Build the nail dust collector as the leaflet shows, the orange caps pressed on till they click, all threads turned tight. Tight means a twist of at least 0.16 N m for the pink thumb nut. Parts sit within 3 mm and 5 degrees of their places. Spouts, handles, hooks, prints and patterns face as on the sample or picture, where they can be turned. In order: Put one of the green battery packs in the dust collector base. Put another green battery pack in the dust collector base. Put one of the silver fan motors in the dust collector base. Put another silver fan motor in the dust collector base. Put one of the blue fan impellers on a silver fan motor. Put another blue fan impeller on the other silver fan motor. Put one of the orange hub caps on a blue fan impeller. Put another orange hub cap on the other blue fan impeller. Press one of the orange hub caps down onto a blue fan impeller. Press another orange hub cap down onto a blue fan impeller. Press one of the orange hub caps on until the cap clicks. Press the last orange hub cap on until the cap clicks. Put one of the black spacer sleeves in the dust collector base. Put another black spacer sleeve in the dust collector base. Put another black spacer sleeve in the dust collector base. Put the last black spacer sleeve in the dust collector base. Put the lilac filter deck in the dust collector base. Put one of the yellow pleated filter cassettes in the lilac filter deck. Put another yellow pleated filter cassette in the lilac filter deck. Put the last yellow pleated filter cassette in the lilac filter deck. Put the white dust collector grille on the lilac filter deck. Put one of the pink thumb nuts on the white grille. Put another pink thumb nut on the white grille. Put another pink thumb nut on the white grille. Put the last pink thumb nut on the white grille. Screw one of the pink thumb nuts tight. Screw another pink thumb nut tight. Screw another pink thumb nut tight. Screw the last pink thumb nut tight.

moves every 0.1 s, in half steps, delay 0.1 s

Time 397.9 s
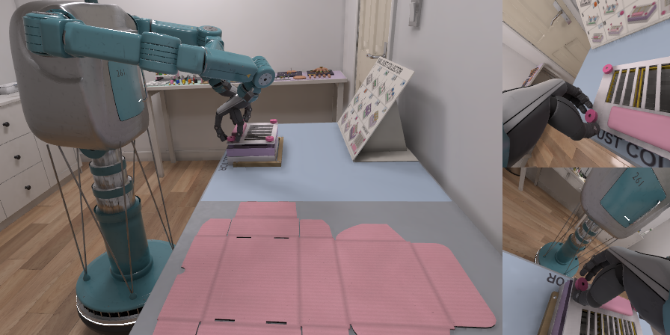C523 R477578511500600500409500542032t515523624i524570625m506570625e442511473 L483578561500600500429500429032t515477624i524430625m506430625e456510612

hold
R501504498
Li500500501
hold
R500500500 L500500500
R500494500 L500494500
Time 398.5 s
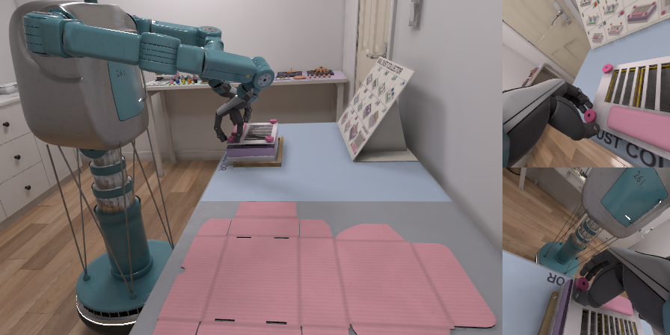C523 R477578512500600500409500542031t515524624i524570625m506570625e442511473 L483578561500600500429501429032t515477624i524430625m506430625e456511612

R500492500t500505500i500495500m500495500 L500492500t500496500i500506500m500505500
Rt500505500
Ri500495500m500495500 L500500500t500496500m500505500
R500500500t500501500i500499500m500499500 Lt500497500m501503500
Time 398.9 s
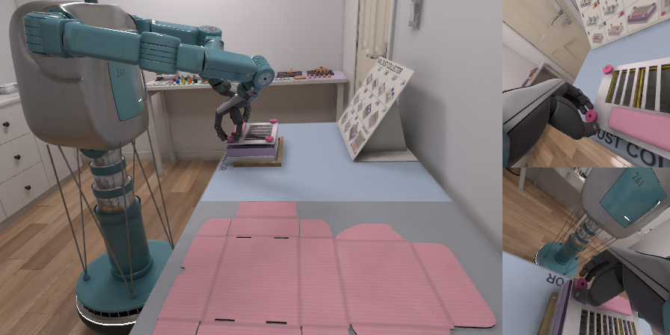C523 R477577512500600500409500542025t515526624i524566625m506566625e442510473 L483577561500600500429500429025t515474624i524434626m506433625e456510612

R500500500500520500500t501506498i500498499m500498499 L500502500500520500500t500501500i500502499m501500500
R500502500500554500500t501515496i499494498m500494497 L500500500500554500500t501492498i499506498m500503498e500478538
R498502499500582500500t502523492i499490497m499490496e475496413 L500500500500584500500t502482495i498511497m499508497
R497500501500598500500t503523492i499491497 L498500499500600500500t502478493i498512497m499509497
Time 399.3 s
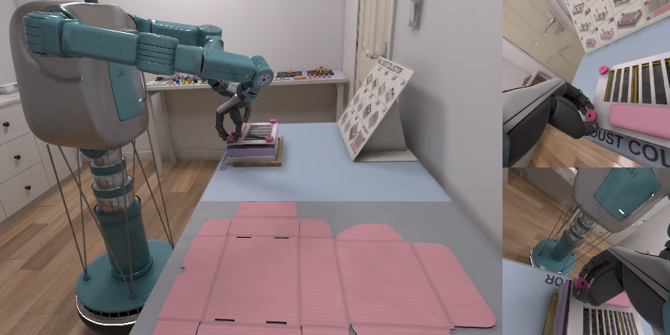C523 R478577511500600500418500557019t514529624i524563625m506563624e441511468 L483577561500600500418500443021t515472624i524437625m507436625e456508616

R497498501502604501500t504523492i498489497m500491497 L499500502500604500500t501477492i498512496m500509497e484466585
R497498501502602501500t505523492 L499500502499602502500t501479493
R497500501502594501500e457478426 L499498502499596502500t500482494i499511496m500507497e478468569
R497500501503586499500t505520493i499491497m499492497 L499498502500590500500t500485495i499509497m500506497
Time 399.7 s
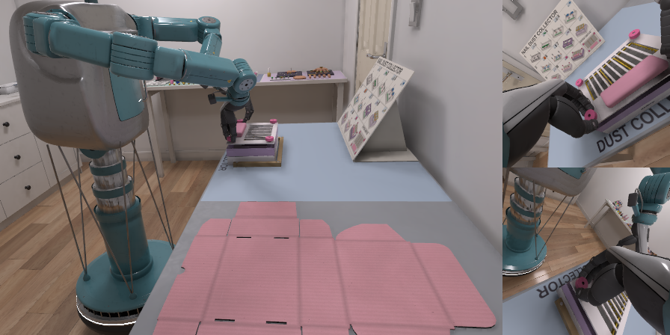C523 R478577511500600499476501597016t513531623i523562625m506562624e433509448 L483577561500600501401500512017t516470624i523438625m506438624e453502632

R497500501501578498500t505517495i499492498m499494498 L497500501498582499500t499488496i499507498m500504498e486466534
R497500501500572500500t505515496i499493498m499495498 L497500501499576502500t499491497i498506498m500503498
R496500502500566500500t505513496i499494498m500496498 L499500502499568502500t500492498m500504499e497462505
R496500502502560501500t504512497i499495498m500497499e495470492 L499500502499560502500e499472497
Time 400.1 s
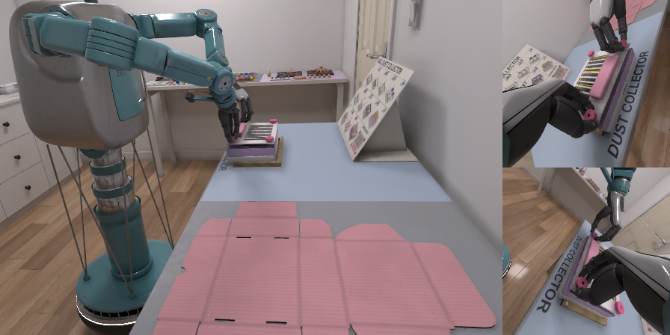C523 R478577511500600499533501594017t514530624i524563625m506562624e427501439 L483577561500600501426499567017t515469623i524437625m506436624e450494639

R496500502502552501500t503510497 L499500502499554502500t501487496i499510497m500507497e504470486
R497500501500546500500t503511497 L500500500500546500500e506476483
R499500502500542500500t503513496i499493498m500496498 L503500499500540500500t501488496i499509497e502504497
R499500502500546500500t504515496i499492498m500494498 L501498498500542500500t501489497i498507498m500506498e496546514
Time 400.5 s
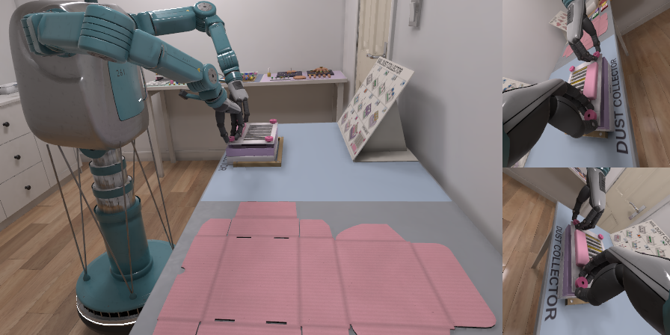C523 R477577511499600500566500575017t514530624i524563625m506562624e426498438 L483577561500600500458500591017t515469624i524438625m506437624e451488638

R499500502498554499500t504516495i499491497 L500498500500552500500t501492498i499505498m500503499
R499500502498564499500t504518494i499490497m500493497 L499498502500562500500t501491497i499506498m500503499
R499500502501572498500t504517495 L500498500498570499500t500489497i499507498m500504499
R499500502501580498500t504516496m500493498 L500498500498578499500t501487496i498508498m499506498
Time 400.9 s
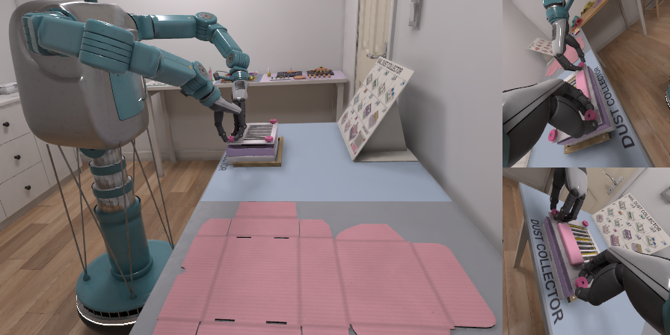C523 R477577511499600500590501544017t514531623i524563625m506562624e426505438 L483577561499600501493499600018t515470624i524438625m507437624e450500640

R501500503498590499500t504515496i498491498m500494498 L500498500500586500500t501482495i498510497m499508497
R501500503498598499500t504514496i498492498e541534566 L500500500501594498500t501483495e526520422
R501500503498604499500t504513496i498494498m500496498e545524578 L500500500501602498500t501486496i498509497m500506498
R501500503498604499500t503510498i499495499m500497499 L500500500501604498500t500487496m501505498
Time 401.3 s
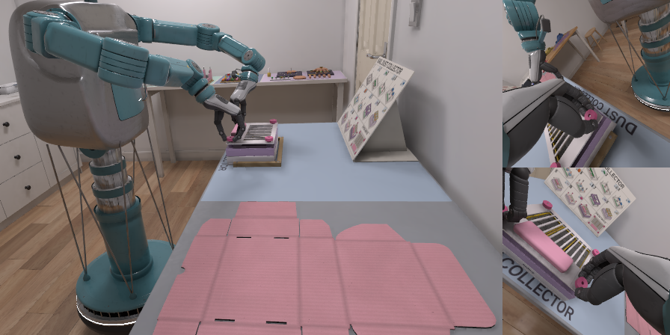C523 R477577511500600500598500482017t514530624i524563625m506561624e431513447 L483577561500600500551500586017t515469624i524438625m506438624e453508629

R501500503498600499500t503508498i499496499m500498499e531526581 L500500500500598500500t500490497i499507498m501504498
R501500503500584500500t502505499i500497500m500499500e526512571 L500498500501582498500t500493498i499505499m500503499
R501500503500550500500t501502500i500499500m500499500 L500498500503550499500t500498500i500501500m499501500
R502498501497520501500t500499500i500501500m500500499e510488521 L500498500504522498500t500499500i500499500m499499500
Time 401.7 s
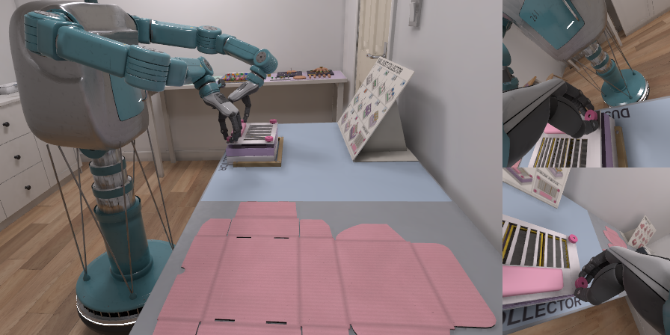C523 R477577511500600501564500423018t514529624i524563625m506562625e438517462 L483577561499600499594501534018t515471624i524438625m506437624e456510609

R500496500m500501500 L502496501t500500499i500498500m500498500
R502494501500492500500t501498500i500502500m500502500e505478496 L502494501501492498500t499501500i500498500m500497500
R500496500500460500500t501498500i500503500m500502500e498474470 L502496501500458500500t499502500i500497500m500497500
R500498500500428500500t501497500i500503500m500503500 L501498503500428500500t500503500i500497500
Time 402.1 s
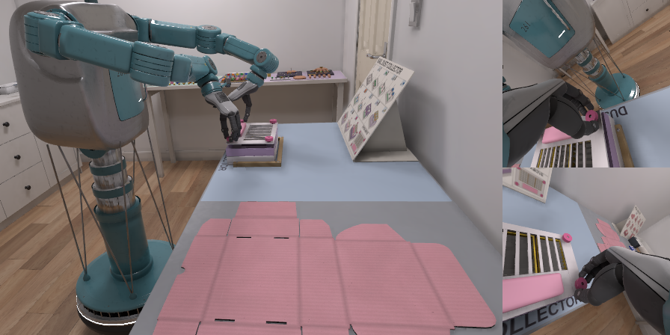C523 R477576512500600500559500419022t514527624i524565626m506564625e439514464 L483576561500600500596500527022t516472624i524436626m506435625e456509606

R498500499500408500500 L501500503500410500500t500502500e489490600
R500498500500402500500i500502500m500503500 L500500500500402500500i500498500m500499500
R498500499500402500500 L500500500500402500500i500498500m501498500
R500500500502404501500m500502500 L499500502499406502500e476480587
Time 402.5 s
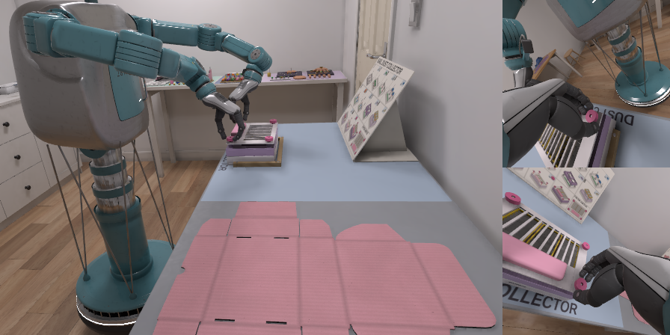C523 R477576512500600500595500468028t515525624i524568626m507567625e435508451 L483576561500600501564499577027t515475624i524432626m505433625e455507625

R500500500502410501500i500501500 L499500502497412501500m500498501
R501500498502416501500 L500500500498418499500m500498501
R501500498500420500500e481464474 L501500498500424500500e491446525
R500500500500428500500 L501500498500430500500e502422497
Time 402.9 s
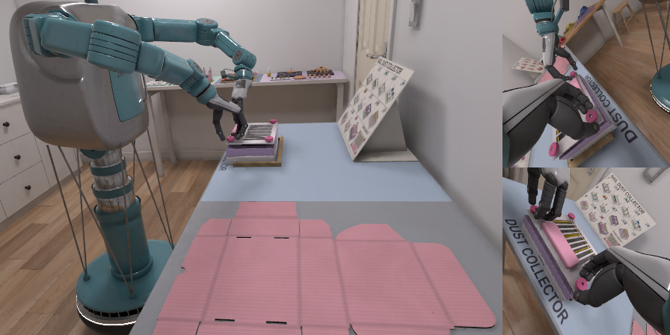C523 R477576512500600500594501533029t515525624i524569626m507569625e427503439 L483576561500600501504499600029t515475624i524431626m506431625e450502640

R500498500502442501500 L500500500499442502500
R502500501502452501500 L497500501499452502500e503454488
R502500501502456501500 L498500499499456502500
R502500501500456500500 L499500497499456502500t500501500
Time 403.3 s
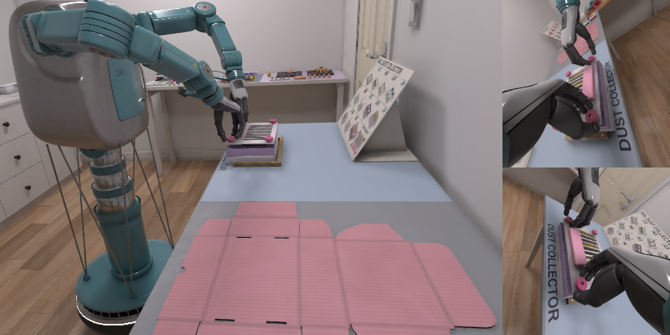C523 R477576511499600500571501571029t515525624i524569626m507569625e427495439 L483576561500600501462499592029t515475624i524431626m506431625e451489638

R503498499499456497500e502506501 L501498498498454499500
R500500500500452500500e491550487 L502500501501450498500
R498502499499440502500e493574493 L503500499500438500500
R498500499500428500500 L503498499500428500500
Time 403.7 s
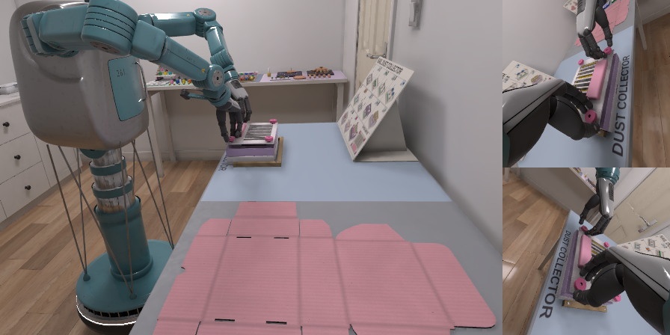C523 R477576511500600499545500590029t515525624i524569626m507569625e428496439 L483576561500600501434499575030t515476624i524431626m506431625e449495642

R497500501503422499500 L503500499498420499500
R499500502503416499500 L500500500500414500500e517532454
R502500501500410500500 L500502500500408500500
R500500500498404499500 L502500501501402498500e524528425
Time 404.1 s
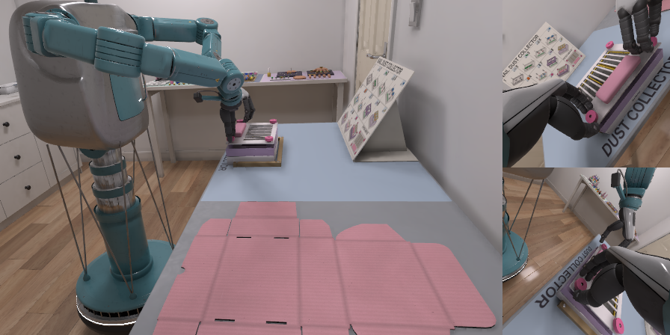C523 R477576511500600500491500600029t515525624i524569626m507569625e430507444 L483576561499600500404499527030t515476624i524431626m506431625e451503637

R499500502498400499500e546506591 L502502501502398501500
R500500500498400499500 L500500500502400501500
R500500500498406499500 L498500499502406501500
R500502500498422499500t500504500i500495500m500497501 L497502501502422501500t500497500i500505500m500504500e506516435
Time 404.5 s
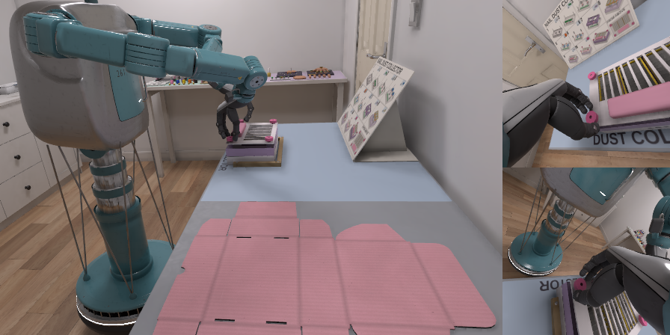C523 R477576512500600501428499570029t515525624i524569626m507569625e439510462 L483576561500600499410499457030t515476624i524431626m506431625e455510621

R501506498497456501500t500505500i500494500m500496501 L499506502503456499500t500496500i500506500m500505500
R502506497t500505500m500495500 L502506501t500496500m500505500
Rt500504499i500499499m500499499 Lt500496500
R500502500t501511497i499496498m500497498 L500502500t500497499i500502499m500501499
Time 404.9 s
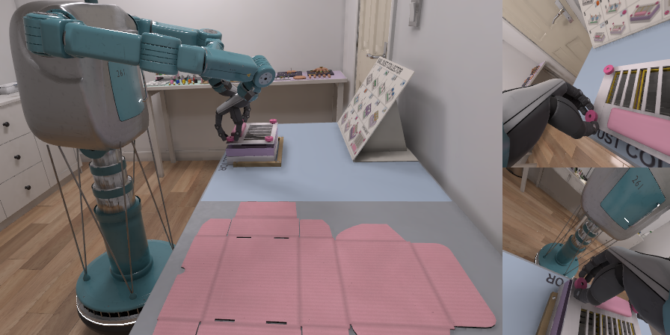C523 R477577512499600501408499540022t515528625i524564626m506565626e442511474 L483577561500600500431500428022t515473624i524436626m506435625e456513612

Rt501512496m500496498 Lt501488497i499507498m500505498
Rt501512496i499495499 Lt502479493i498511496m500509496
Rt502516495i499493498m499494498 Lt502477492i498512496m499510496
R499500502500526500500t502519494i499492498m499493497e496494473 L500500500500526500500t502477492i498512496m499510496
R499500502500560500500t502522492i499491497m499492496 L500500500500562500500
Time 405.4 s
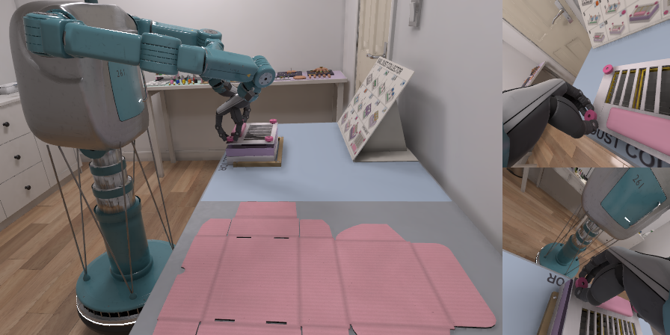C523 R477577511500600500409500542018t515530624i523563625m506564624e442511474 L483577561500600500429500429017t516470623i524438625m506438624e456513612

R499500502500588500500 L501500503500588500500t501480494i498511497e495466571
R499500502500602500500t502523492i498489497m500490497 L499500502499602502500t501482494i499509497m500508497
R499500502501604498500m500490497e454492397 L499500502499606502500t501485496i499508498m500506498e483462586
R499500502501600498500 L499500502498604499500t500488497i499506498m500504498
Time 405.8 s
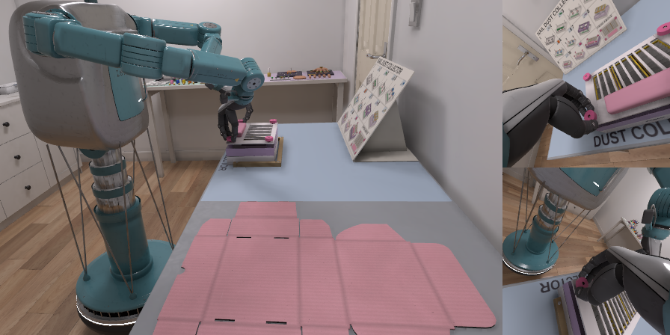C523 R477577511500600499453500588017t515531624i524562625m506563624e437510457 L483577561500600500401500486017t516470624i524439625m506438624e455507625

R500500500500592500500t503521493i499491497m500491497 L499500502498596499500t500491498i499505499m500503499
R502502501502584501500t502517495i499493498m500493498e468470449 L499500502500590500500t500493498i499504499m500502499e481468552
R502502501502578501500t502514496i499494498m500494498 L500500500500582500500t499495499i499504499
R502502501500572500500t502512497i499496499m500496498 L500502500499574502500t499496499
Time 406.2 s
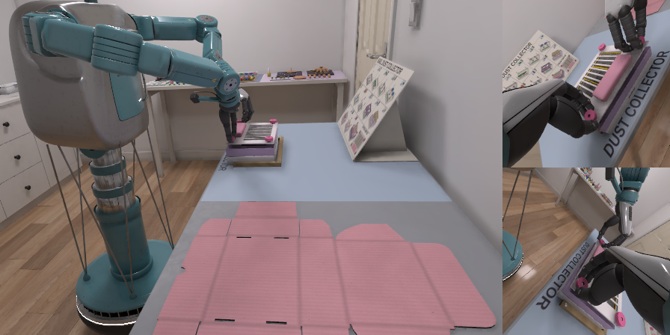C523 R477577511500600500516500599017t514530624i524562625m506563625e429506442 L483577561500600501414500552018t516471624i524437626m506437625e450501639

R502502501500564500500t502510498i499497499 L499502502499566502500t500495499e501452498
R500502500500558500500t502509498m500497499e497470493 L499500502499560502500t500493498e505452489
R500502500502552501500 L499500502500554500500t500492498i500506498m500504499e506460483
R500502500502546501500 L502500501500546500500t500491498m500505499e506474483
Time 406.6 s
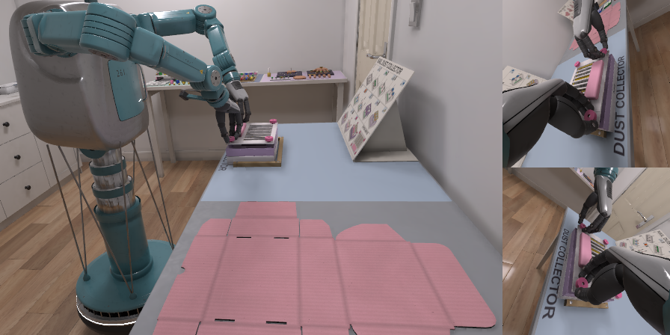C523 R477577511500600500557500582018t514530624i523562625m506564625e427497439 L483577561500600500447499585019t515471624i524437626m506436625e450492640

R500502500500542500500t502510498 L503500499500540500500t501490497i499507498m500506498e502504497
R500502500498546499500 L503500499501542498500
R502502501500554500500 L502500501500552500500t500490497i499506498m500504498
R503502499500564500500 L502500501500560500500t500491498
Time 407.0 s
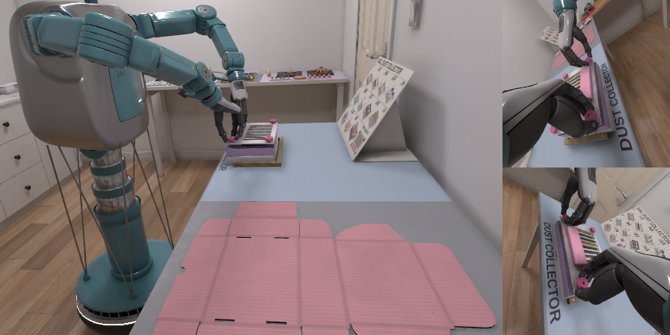C523 R477577512500600500581500559018t514531624i523563625m506565625e426501437 L483577561500600501476499597018t516471624i524438625m506438625e451492639

R503502499500572500500t502508498 L500500500500570500500t500490498
R503502499500582500500t502507498i500497499e522532536 L500500500500578500500t500489497
R503502499500590500500t502506498m500497499 L500500500500586500500
R501502498497598501500 L500500500500594500500t500490497
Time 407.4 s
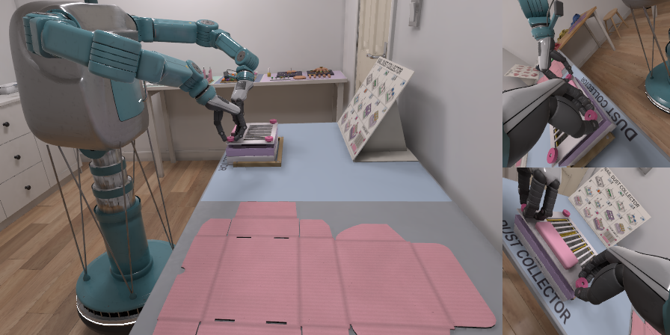C523 R477577512500600501600500509018t514530624i524563625m506564625e428508440 L483577561500600501528499596018t516471624i524438625m506437625e451504637

R501502498497604501500t502508498m500497499e540534580 L500500500500600500500e525516405
R501502498500604500500t502513497i499495499m500494498 L500500500500602500500
R500500500500598500500t502516495i499494498m499493497 L500500500501598498500
R500500500497580501500t501509498i499496499m500496499e524514567 L500500500501580498500t500494499i499504499m500503499
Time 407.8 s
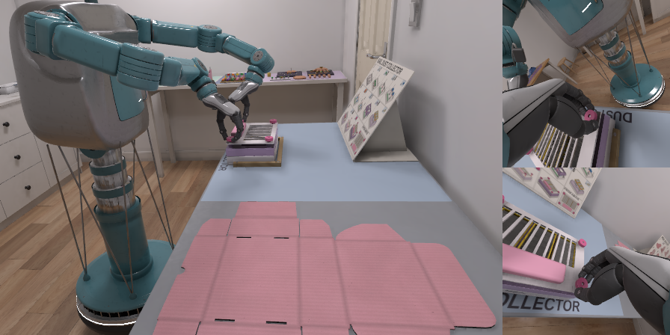C523 R477577512500600501580500440018t515530624i524562625m507564625e435516455 L483577561500600500584500554018t516471624i524438625m506437625e456509618

R500500500497546501500t500501500i500499500m500499500e518492542 L500500500501546498500t500499500i500501500m500501500
R500498500500518500500t500499500i500501500m500501500 L500498500501518498500t500501500i500499500m500499500
R498496499t500498500i500502500m500502500e507484504 L500496500i500498500m500498500
R498496499500488500500t501498500i500503500m500503500e504478493 L500494500502488501500t500501500i500498500m500497500
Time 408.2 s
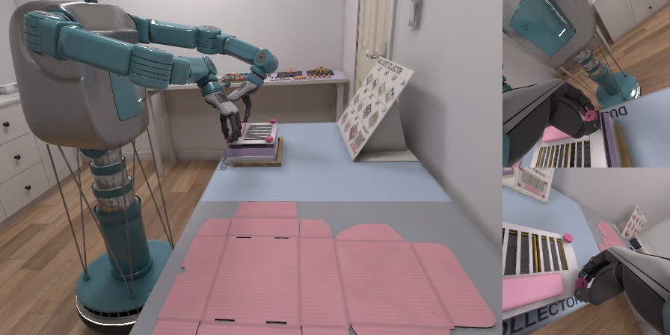C523 R477577512500600500559500419021t514528624i524563625m506565625e438517464 L483577561500600499596500527021t516473624i524437625m506436625e456510607

R500496500500456500500t500497500i500503500m500503500 L502496501500456500500t500502500i500497500m500497500e502492546
R500498500500426500500i500503500 L502498501500426500500t500503500i500497500m500497500
R500500500500408500500t500498500i500503500 L499500502500408500500t500502500i500496500
R500500500500402500500m500501500 L499500502500404500500m500498500e480490603
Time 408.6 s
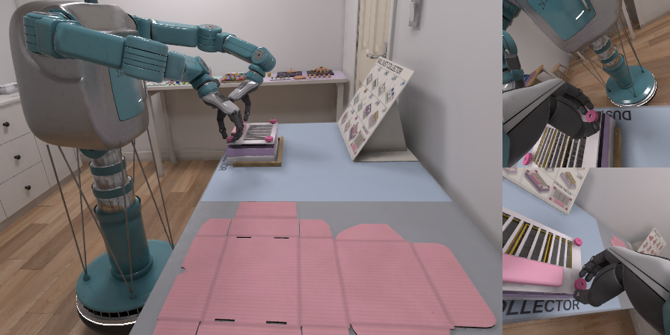C523 R477576512500600500584500446027t514525624i524567625m506568625e437512458 L483576561500600500580500560027t516475624i524433625m506433625e456508615

R500500500500402500500t501499500 L500500500500404500500
R500498500502406501500i500501500m500501500 L500498500497408501500e477476580
R500500500502412501500 L500500500497414501500m500498501
R501500498502416501500 L500502500500418500500
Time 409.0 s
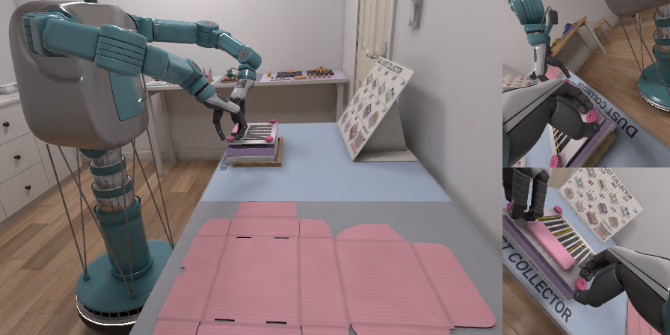C523 R477576512500600499599500513029t515525624i524569625m506569625e430506443 L483576561500600501524499597029t516476624i524431625m506432625e452505635

R500500500502422501500e483464475 L498502499500424500500e493444522
R500500500502430501500 L499500497497432501500e502424497
R503498499501444498500 L500498500497444501500
R503498499501454498500 L497500501499454502500e503458488
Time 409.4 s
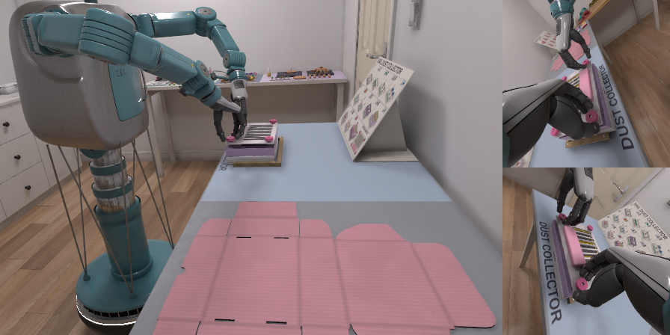C523 R477576512500600500578501562029t515525624i524569625m506569625e426499438 L483576561501600500472500596030t516476624i524431625m506431625e450493640

R500500500500458500500 L498500499501458503500i499500500e495508511
R500500500500456500500e510472514 L500500500499456502500
R502500501500454500500e504508505 L504500500500452500500
R502500501500450500500e496550495 L503500499501446498500
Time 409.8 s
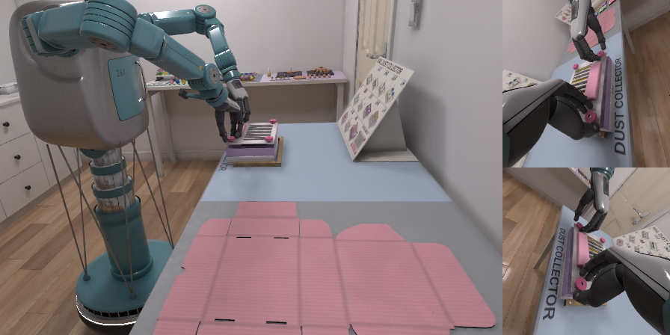C523 R477576511500600500555500584029t515525624i524569625m506569625e428492440 L483576561499600500444499583030t516476624i524431625m506431625e450491640

R498500499499440502500e493572496 L503500499501436498500
R498500499500428500500 L503500499498428499500
R498500499502420501500 L501500498498420499500
R499500502502416501500 L500500500500414500500e518530452
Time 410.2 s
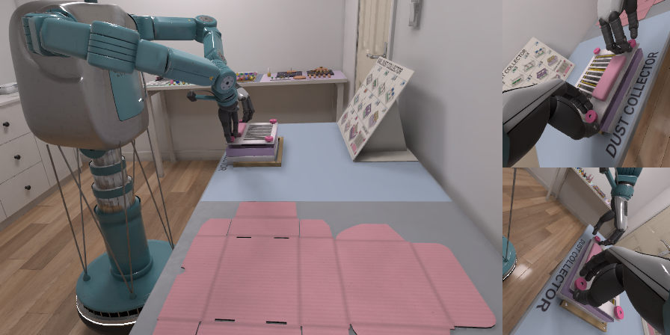C523 R477576511500600500512500599029t515525624i524569625m506569625e428504440 L483576561500600500412500547030t516476624i523431625m506431625e449501641

R499500502500410500500 L500500500500408500500
R500502500499404497500e544510580 L502500501500402500500e525526423
R500502500498400499500 L500502500502398501500e522520412
R500500500498402499500 L500500500502400501500
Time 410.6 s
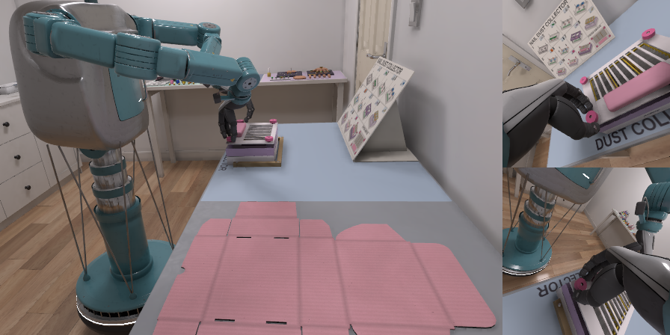C523 R477576511500600501448500585029t515525624i524569625m506569625e435510453 L483576561500600499402500481030t516476624i523431625m506431625e453507629

R500500500498408499500 L500500500502408501500e509524423
R500502500498426499500t500505500i500496500m500496500 L499502502502426501500t500496500i500504500m500505500
R501504498498458499500 L498506499503460499500i500505500
R501506498t500505500i500496500m500496500 L500508500t499496500i500505500m500505500
